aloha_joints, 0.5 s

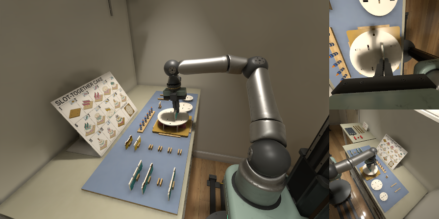R joints 95 58 97 106 -55 93 -76, 387 -271 107, -11 1 -99, -99 2 11, 3. Torso joints 421. Base. Camera 275 419 518, 22 -84 -50, -97 -23 -3
[1.649, 1.009, 1.688, 1.853, -0.967, 1.619, -1.330, 0.03, 0.421, 0.000, 0.000, 0.000]

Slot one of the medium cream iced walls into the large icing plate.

[1.649, 1.013, 1.677, 1.865, -0.978, 1.605, -1.326, 0.00, 0.421, 0.000, 0.000, 0.000]
